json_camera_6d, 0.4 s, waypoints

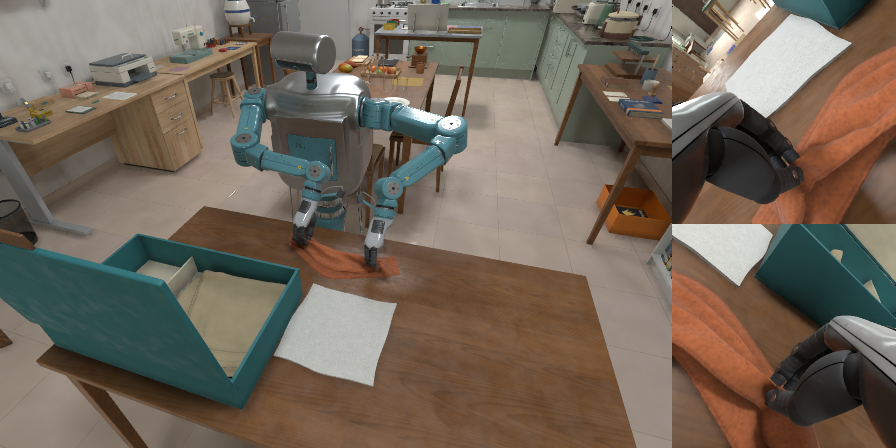R -95 53 1189, 2 80 60, -54 51 -67, 0, tips 16 41 123, 21 57 124, 4 56 124. L 110 110 1107, 3 80 60, 32 -58 75, 2, tips 16 -41 123, 21 -57 125, 4 -58 124. Base. Camera 1592, -2 -80 -60
{"right": {"position": [-0.095, 0.053, 1.189], "rotation": [0.840, 0.308, -0.447, -0.543, 0.512, -0.666], "gripper": 0.000, "thumb": [0.016, 0.041, 0.123], "index": [0.021, 0.057, 0.124], "middle": [0.004, 0.056, 0.124]}, "left": {"position": [0.110, 0.110, 1.107], "rotation": [-0.949, -0.169, 0.267, 0.315, -0.576, 0.754], "gripper": 0.002, "thumb": [0.016, -0.041, 0.123], "index": [0.021, -0.057, 0.125], "middle": [0.004, -0.058, 0.124]}, "base": [0.000, 0.000, 0.000]}

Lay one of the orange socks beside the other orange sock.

{"right": {"position": [-0.093, 0.058, 1.199], "rotation": [0.839, 0.309, -0.447, -0.543, 0.512, -0.665], "gripper": 0.000, "thumb": [0.017, 0.051, 0.119], "index": [0.020, 0.049, 0.121], "middle": [0.004, 0.054, 0.124]}, "left": {"position": [0.112, 0.114, 1.118], "rotation": [-0.949, -0.170, 0.267, 0.315, -0.577, 0.753], "gripper": 0.000, "thumb": [0.016, -0.051, 0.118], "index": [0.021, -0.050, 0.122], "middle": [0.004, -0.056, 0.123]}, "base": [0.000, 0.000, 0.000]}
